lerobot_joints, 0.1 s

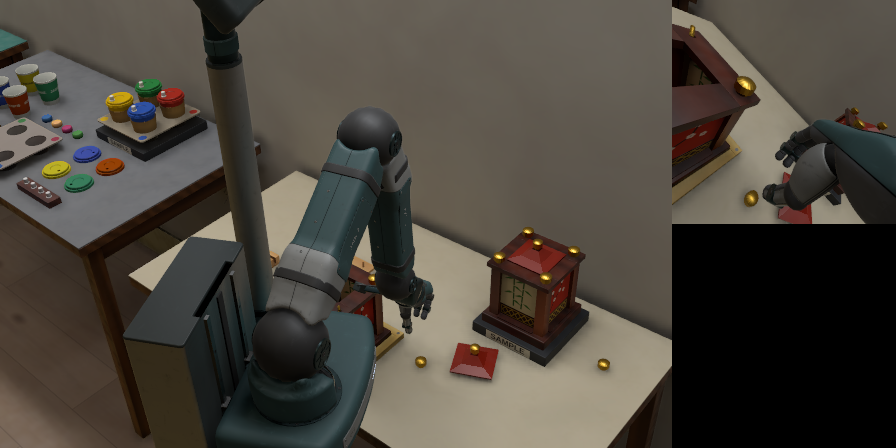R joints -77 47 127 -31 4, 151 457 126, -4 2 -100, 28 96 1, 36, tips 15 22 125, 24 72 126, 7 72 125. Torso joints 753. Base. Camera 430 -855 1361, -26 77 -59, 96 27 -7
{"j1.pos": -76.6, "j2.pos": 47.0, "j3.pos": 126.8, "j4.pos": -31.4, "j5.pos": 3.9, "grip.pos": 37, "thumb_x.pos": 15.3, "thumb_y.pos": 21.6, "thumb_z.pos": 124.8, "index_x.pos": 23.9, "index_y.pos": 72.4, "index_z.pos": 125.6, "middle_x.pos": 6.7, "middle_y.pos": 72.4, "middle_z.pos": 125.3, "t1.pos": 753.2, "forward.pos": 0.0, "left.pos": 0.0, "turn_left.pos": 0.0}

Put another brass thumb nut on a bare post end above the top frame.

{"j1.pos": -75.4, "j2.pos": 55.0, "j3.pos": 123.2, "j4.pos": -35.6, "j5.pos": 0.5, "grip.pos": 38, "thumb_x.pos": 15.5, "thumb_y.pos": 21.6, "thumb_z.pos": 124.8, "index_x.pos": 23.9, "index_y.pos": 72.9, "index_z.pos": 125.6, "middle_x.pos": 6.7, "middle_y.pos": 72.5, "middle_z.pos": 125.3, "t1.pos": 753.2, "forward.pos": 0.0, "left.pos": 0.0, "turn_left.pos": 0.0}
